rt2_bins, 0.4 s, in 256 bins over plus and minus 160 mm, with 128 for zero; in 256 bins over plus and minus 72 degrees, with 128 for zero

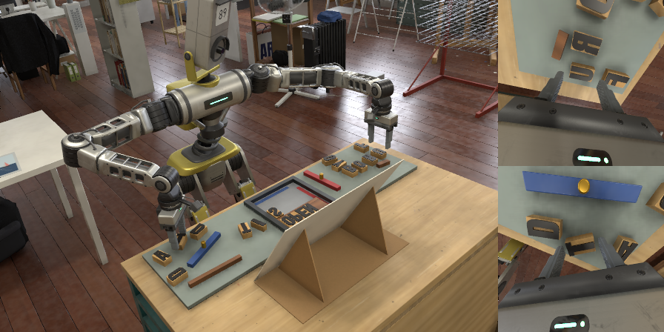R 370 -360 42, -1 0 -100, 67 -74 -1, 64. L 457 450 74, 0 -1 -100, -100 -3 0, 64. Base. Camera 1405 -774 904, -71 48 -51, 60 79 -10

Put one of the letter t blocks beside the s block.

0 128 128 128 128 128 128 154 128 128 128 128 128 128 107 128 128 128
